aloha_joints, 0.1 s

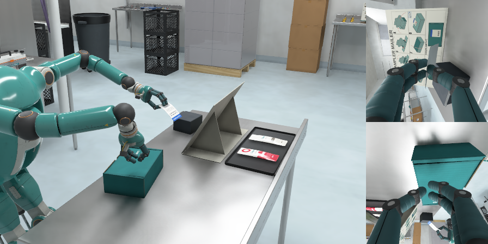R joints 100 45 -61 47 107 -86 -155, 657 -145 153, 1 44 -90, -100 2 0, 2, tips 0 -10 144, 12 10 146, -12 9 146. L joints 24 97 -24 102 70 1 23, 598 438 158, 90 -29 -33, -31 9 -95, 0, tips 0 7 145, 12 -5 146, -12 -6 146. Torso joints 438. Base. Camera 1084 -1325 797, -20 91 -37, 98 22 1
[0.426, 1.699, -0.421, 1.782, 1.222, 0.021, 0.397, 0.00, 0.000, 0.007, 0.145, 0.012, -0.005, 0.146, -0.012, -0.006, 0.146, 1.750, 0.786, -1.071, 0.823, 1.866, -1.503, -2.708, 0.02, 0.000, -0.010, 0.144, 0.012, 0.010, 0.146, -0.012, 0.009, 0.146, 0.438, 0.000, 0.000, 0.000]

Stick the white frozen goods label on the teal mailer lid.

[0.313, 1.530, -0.143, 1.840, 1.154, -0.236, 0.346, 0.00, 0.000, -0.002, 0.140, 0.012, 0.003, 0.143, -0.012, 0.000, 0.143, 1.754, 0.788, -1.103, 0.819, 1.892, -1.489, -2.715, 0.03, 0.000, -0.012, 0.146, 0.012, 0.011, 0.147, -0.012, 0.011, 0.147, 0.439, 0.000, 0.000, 0.000]
